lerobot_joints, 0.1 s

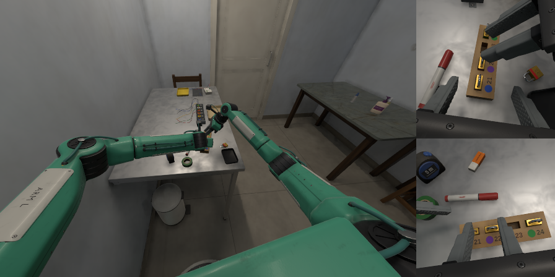R joints 52 24 -34 67 69 -79 132, 771 -185 115, 24 56 -80, 92 -38 1, 35. L joints 82 1 -106 76 40 -52 -103, 706 -158 96, 64 -27 -71, -38 -92 1, 79. Torso joints 721. Head -16 42. Camera 137 -24 658, 71 -20 -67, -27 -96 0
{"right_j1.pos": 51.8, "right_j2.pos": 24.2, "right_j3.pos": -34.0, "right_j4.pos": 67.4, "right_j5.pos": 69.4, "right_j6.pos": -79.0, "right_j7.pos": 132.2, "right_grip.pos": 32, "left_j1.pos": 82.2, "left_j2.pos": 0.9, "left_j3.pos": -106.2, "left_j4.pos": 75.7, "left_j5.pos": 40.4, "left_j6.pos": -52.2, "left_j7.pos": -103.4, "left_grip.pos": 72, "t1.pos": 720.6, "pan.pos": -15.5, "tilt.pos": 41.9}

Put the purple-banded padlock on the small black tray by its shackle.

{"right_j1.pos": 51.5, "right_j2.pos": 23.0, "right_j3.pos": -34.3, "right_j4.pos": 64.9, "right_j5.pos": 68.7, "right_j6.pos": -77.5, "right_j7.pos": 130.6, "right_grip.pos": 32, "left_j1.pos": 78.5, "left_j2.pos": -1.6, "left_j3.pos": -107.4, "left_j4.pos": 68.3, "left_j5.pos": 38.8, "left_j6.pos": -48.0, "left_j7.pos": -104.7, "left_grip.pos": 72, "t1.pos": 720.5, "pan.pos": -15.4, "tilt.pos": 41.9}
